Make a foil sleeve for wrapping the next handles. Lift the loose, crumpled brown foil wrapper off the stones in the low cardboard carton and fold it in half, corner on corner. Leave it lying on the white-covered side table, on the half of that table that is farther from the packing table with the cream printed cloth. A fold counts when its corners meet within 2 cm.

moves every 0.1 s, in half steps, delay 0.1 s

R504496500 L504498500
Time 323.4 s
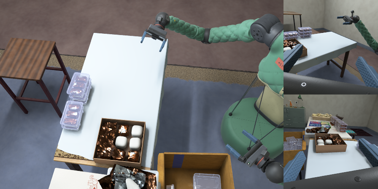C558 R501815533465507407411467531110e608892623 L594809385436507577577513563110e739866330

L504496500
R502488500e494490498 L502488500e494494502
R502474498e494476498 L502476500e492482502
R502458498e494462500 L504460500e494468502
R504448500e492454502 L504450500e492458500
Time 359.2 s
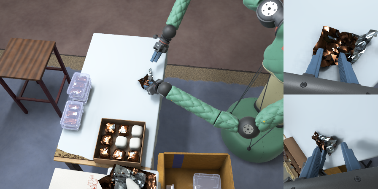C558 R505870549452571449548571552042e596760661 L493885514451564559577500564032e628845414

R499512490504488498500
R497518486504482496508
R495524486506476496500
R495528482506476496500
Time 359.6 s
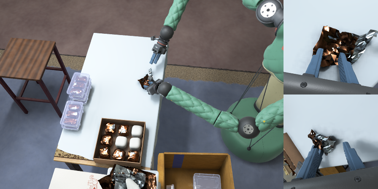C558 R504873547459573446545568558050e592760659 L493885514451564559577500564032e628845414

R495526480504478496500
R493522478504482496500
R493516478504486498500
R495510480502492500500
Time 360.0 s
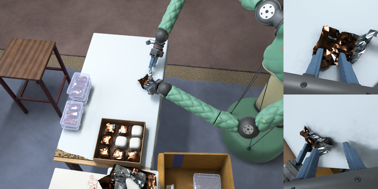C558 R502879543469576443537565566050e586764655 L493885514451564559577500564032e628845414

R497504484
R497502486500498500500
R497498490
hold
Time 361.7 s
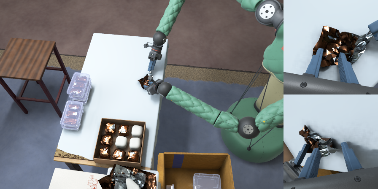C558 R500881539471577443535564568044e583769653 L493885514451564559577500564032e628845414

hold
R502496498500500502497
hold
R504496498500500500497
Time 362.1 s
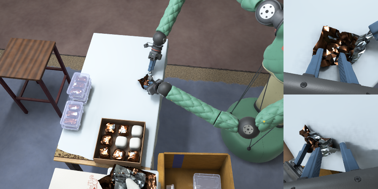C558 R500881539471577443535564568038e583769653 L493885514451564559577500564032e628845414

R504496498
R502496498500500500497
hold
R504496498500500500497
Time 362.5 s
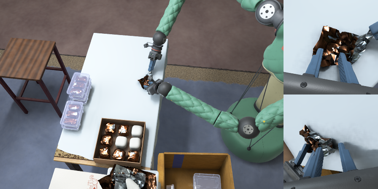C558 R500881539471576443535564568032e583769653 L493885514451564559577500564032e628845414

hold
R504496498500500500497
hold
R502498498500502500497
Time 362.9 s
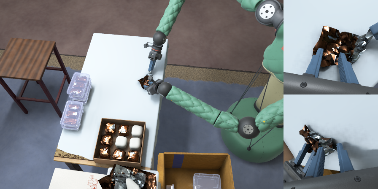C558 R500880539471577442535564568026e584768653 L493885514451564559577500564032e628845414

hold
R504496498502500502497
hold
R504496498500500500497
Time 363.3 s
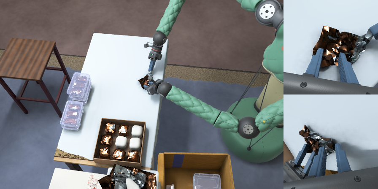C558 R500881539470577443535564568020e583769653 L493885514451564559577500564032e628845414

hold
R502496498500500500497
hold
R502496498500500500497
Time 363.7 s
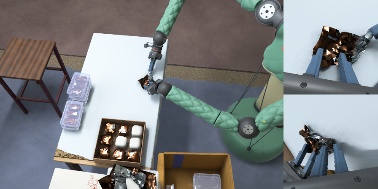C558 R500880539471577443535564568014e583769653 L493885514451564559577500564032e628845414

hold
R504496498500500500497
hold
R504496500500500502497
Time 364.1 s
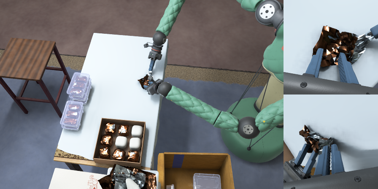C558 R500880539471577443535564568005e583769653 L493885514451564559577500564032e628845414

hold
hold
R502498498
hold
R504496498500500500507
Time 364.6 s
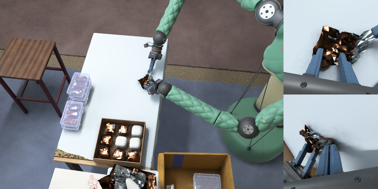C558 R500880540470576443535565568002e584768653 L493885514451564559577500564032e628845414

R504496498
hold
hold
hold
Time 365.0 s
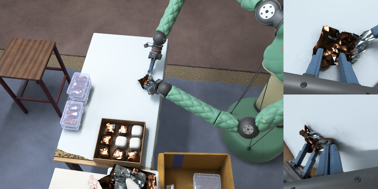C558 R500881539471576442535565568002e584768653 L493885514451564559577500564032e628845414

hold
R502496498504500498500
R502496496508500496500
R502494494512500495500
R502492494517500491500
R502490494523500487500
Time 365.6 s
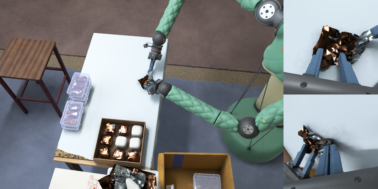C558 R500881539472580446536560571002e583769653 L493885514451564559577500564032e628845414

R500492494529500486500
R500492492533500484500
R500496492533500484500
R498498492533500484500
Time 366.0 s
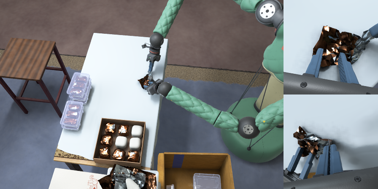C558 R500880538481591462541542581002e579774650 L493885514451564559577500564032e628845414

R500502492533500484500
R499502490531502484500
R498504492531500484500e455546451
R500506492529500484500e455546447
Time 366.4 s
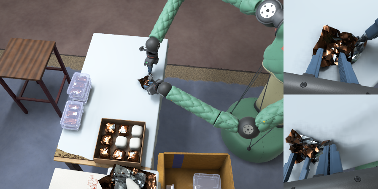C558 R499880536492598484545518587002e572783643 L493885514451564559577500564032e628845414

R500506492527500486500
R502514494525500487500
R500514496523500489500
R502512496519500491500
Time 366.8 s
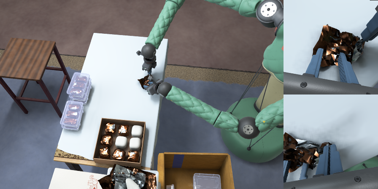C558 R499882535502600503546496589002e565790634 L493885514451564559577500564032e628844414

R502510496514500495500
R502506498510500497500
R502504500
R502502500502500498500
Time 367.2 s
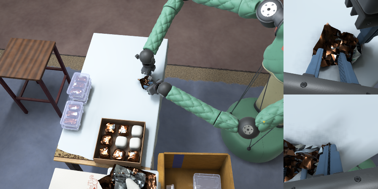C558 R498884535507599514546484588002e561794628 L493885514451564559577500564032e628844414

hold
hold
hold
hold
R504496500500500500490
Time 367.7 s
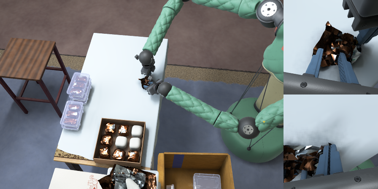C558 R498885535508598516545482587002e561795628 L493885514451564559577500564032e628844414

R504496500500500500510
R502498500500500500505
R502498500500500500506
R504496500
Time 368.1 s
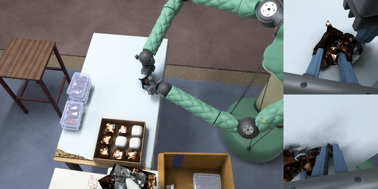C558 R498885535508598516545482587012e561795628 L493885514451564559577500564032e628844414

R504494502500500502507
R504488502498500502500
R504482502496500502500
R504472504492500504500
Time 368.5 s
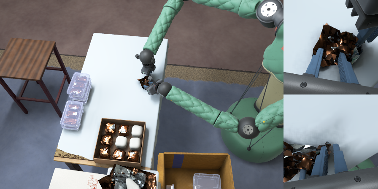C558 R499884535508599515545483588013e561794629 L493885514451564559577500564032e628844414

R504466504490500505500
R507462510485500509500
R509464515481500511495
R512470527477500511500
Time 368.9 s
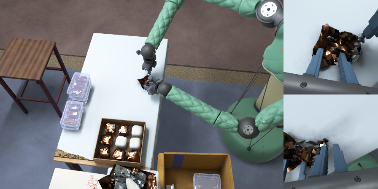C558 R500878537503600506546493589013e565789634 L493885514451564559577500564032e628844414

R514478531477500511487
R514484531477500513500
R513486525479500511500
R511490519486500507500
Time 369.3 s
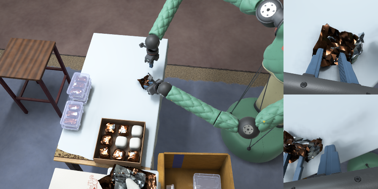C558 R502874543495599490546511588000e574779645 L493885514451564559577500564032e628844414

R507494510492500504500
R504496504
hold
hold
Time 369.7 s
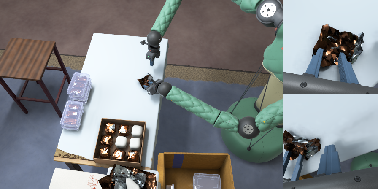C558 R503873545492599485545517587000e578774648 L493885514451564559577500564032e628844414

R504496500
hold
hold
R502498502
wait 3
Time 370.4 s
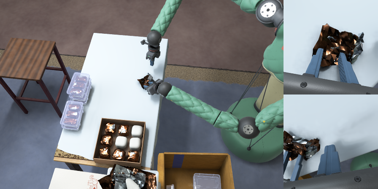C558 R503874545492599485545517587000e578774649 L493885514451564559577500564032e628844414

R500498496500496502500
R495504490500492502500
R487512483500486500500
R483518477500480500500
R481518475500480500500
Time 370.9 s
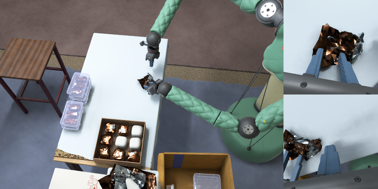C558 R501875544493598484541517590000e576776647 L493885514451564559577500564032e628844414

R485516475500484500500
R490512473500490500500
R493508476
R497506478
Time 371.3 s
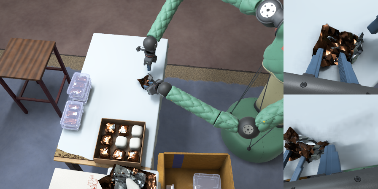C558 R498879538495599484530517594000e572782643 L493885514451564559577500564032e628844414

R499508480
R499510484
R499512486
R501514488
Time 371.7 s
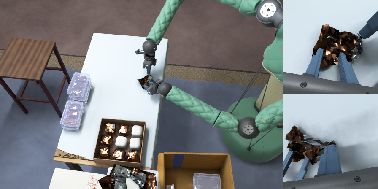C558 R497882534495599484530517594000e570785640 L493885514451564559577500564032e628844414

R502514494
R502512498
R502508500
R504504498
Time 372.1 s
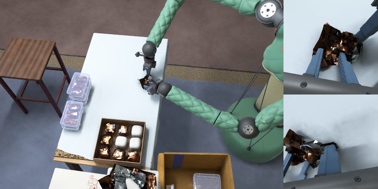C558 R496885533495599484530517594000e569787639 L493885514451564559577500564032e628844414

R504498498
R504490500
R502478502
R502466504
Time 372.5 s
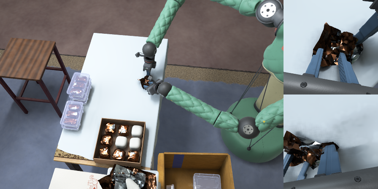C558 R496886533495599484530517594000e569787639 L493885514451564559577500564032e628844414

R504456508498500502500
R509454517494502502500
R512456529492504504500
R516458539488506505500
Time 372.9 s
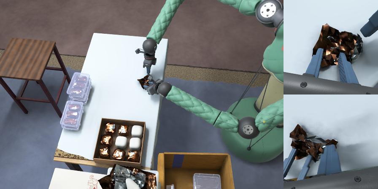C558 R497879534494598482530518594000e571783642 L493885514451564559577500564032e628844414

R517460545484508505500
R516468537486508505500
R511480525492506504500
R507490510496502502500
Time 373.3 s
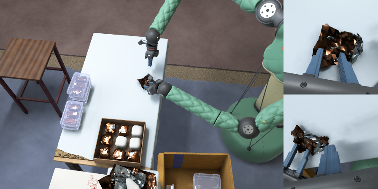C558 R500871543489596473534529589000e580772650 L493885514451564559577500564032e628844414

R504494502498500500500
hold
hold
R504492504498500502500 L504496498
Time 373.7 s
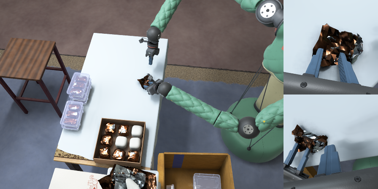C558 R500870544489595471535531589000e581770651 L493885514451564559577500564032e628844414

R506488506494502506521 L504490498
R509478513487502511500 L504480498
R515468519483504515540 L506466496
R519458525477504521533e544456529 L510452493
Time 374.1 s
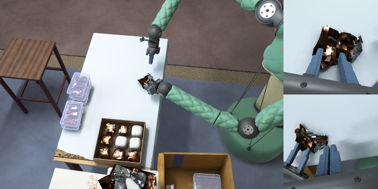C558 R501868546485593467534536587012e584766654 L493884514451564559577500564032e628844413

R520454527473504522532 L513444487500500500513
R518456527475504523500 L517434481e491476475
R515464525479504519500 L519428477500500500525e492474467
R509474515485504513500 L524424473e496476466
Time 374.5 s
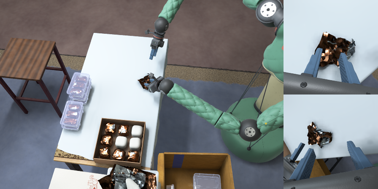C558 R504860551471583452530555578066e596754661 L496873511451564559577500564045e628841407

R508484508490502507500 L526424472500500500509e498476468
R506490502 L524432473
R504494500 L519442479
L515458485
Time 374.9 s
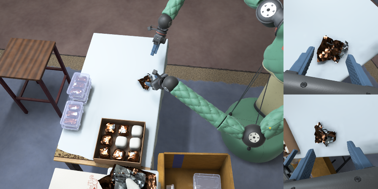C558 R505857554465577446527563573066e601750663 L500859505451564559577500564066e629836398

L511474491
L506486496
hold
R504498500
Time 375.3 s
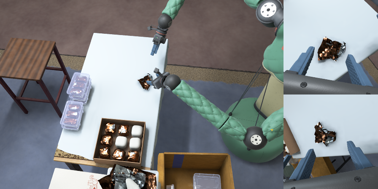C558 R505857554465577446527563573066e601750663 L502853503451564559577500564066e629835395

L504498500
hold
hold
R502496498
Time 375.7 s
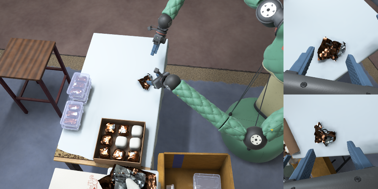C558 R505857554465577446527563573066e601750663 L502853503451564559577500564066e629835395

hold
hold
hold
hold
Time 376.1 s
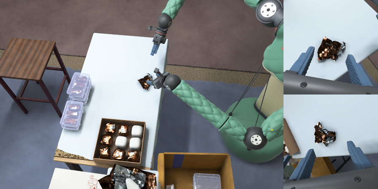C558 R505857554465577446527563573066e601750663 L502853503451564559577500564066e629835395

done
